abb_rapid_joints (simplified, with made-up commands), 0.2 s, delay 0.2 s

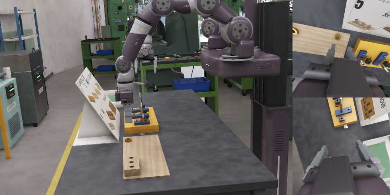R joints 37 27 40 77 31 55 -149, 411 -337 203, 7 48 -87, 100 -3 6, 94. L joints -2 47 29 75 1 30 4, 502 174 100, -1 -1 -100, 5 -100 1, 38. Torso joints 823. Base. Camera 445 1486 506, -2 -97 -24, -100 3 -6
T_ROB_R: MoveAbsJ [37.5,27.0,40.0,77.1,31.3,55.1,-149.0], v10, fine, tool0;
T_ROB_R: g_MoveTo 93.8;
T_ROB_L: MoveAbsJ [-1.6,46.6,28.9,74.7,0.9,30.2,3.5], v10, fine, tool0;
T_ROB_L: g_MoveTo 37.9;
Set_torso [823.1];
Set_base [0.0,0.0,0.0];

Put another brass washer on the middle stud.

T_ROB_L: MoveAbsJ [0.5,55.0,28.4,68.5,0.2,28.0,2.0], v200, fine, tool0;
Set_base [-0.2,0.0,0.0];
